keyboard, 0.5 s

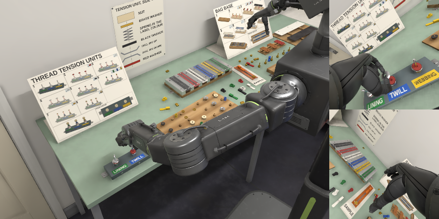R 419 642 1303, 0 100 0, -72 0 69, 81, tips 13 -10 103, 18 89 104, 3 90 105, -11 90 102, -24 88 86. L -166 857 781, 10 99 9, 66 0 -75, 9, tips 14 -23 91, 15 -53 92, 6 -36 59, -8 -35 52, -18 -34 47. Base. Camera 933, -3 65 76, 100 4 0

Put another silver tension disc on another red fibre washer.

L> f12 x2
